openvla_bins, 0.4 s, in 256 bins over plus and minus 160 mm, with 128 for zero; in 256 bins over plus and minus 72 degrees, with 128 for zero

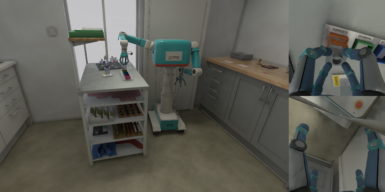R 505 -162 2230, -2 91 41, 8 -41 91, 126, tips 0 -73 123, 72 0 123, 0 72 123, -72 0 123. L -219 -349 1716, -5 92 40, 96 15 -23, 32, tips 0 22 122, 21 0 122, 0 -24 123, -24 0 123. Base. Camera 1356, 2 -91 -42

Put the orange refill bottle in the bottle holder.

128 128 128 128 128 128 255 128 128 128 128 128 128 128 128 128 128 128 128 128 128 128 128 128 128 95 128 128 128 131 128 128 128 129 128 129 128 128 128 128 128
